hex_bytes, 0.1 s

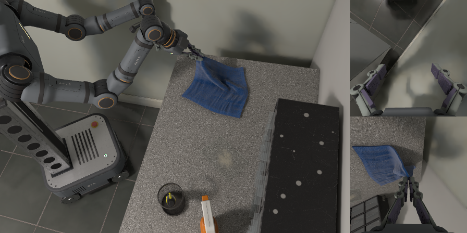R -15 929 797, 62 78 10, 38 -42 82, 3. L -231 1187 1125, 0 100 0, -40 0 92, 106. Camera 1949, -9 86 50, 99 11 0

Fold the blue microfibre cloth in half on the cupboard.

83C7727F67CB81E80FFFF800801800800800800000
